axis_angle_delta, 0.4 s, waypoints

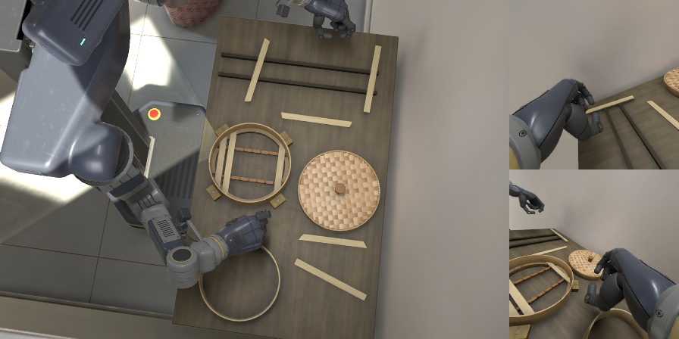R 382 -248 152, 17 47 -87, 87 35 36, 12, tips 18 28 106, 17 66 108, 6 43 74, -10 40 66, -22 39 59. L 534 248 134, 35 -37 -86, -93 -2 -36, 8, tips 18 -30 106, 18 -64 108, 6 -43 74, -10 -40 66, -21 -39 60. Base. Camera 425 -422 1463, -4 21 -98, 99 14 -1

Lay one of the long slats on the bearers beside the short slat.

right position: 4.6 10.7 -4.2; rotation: -0.27 0.18 0.95 23.9; gripper: 1.2; index: 0.0 0.0 0.0; middle: 0.0 0.0 0.0; ring: 0.0 0.0 0.0; little: 0.1 0.0 0.0
left position: -11.5 -9.3 0.3; rotation: 0.01 -0.05 -1.00 15.9; gripper: 0.8; thumb: 0.0 0.1 0.0; index: 0.0 0.0 0.0; middle: 0.0 0.0 0.0; ring: 0.0 0.0 0.0; little: 0.0 0.0 0.0
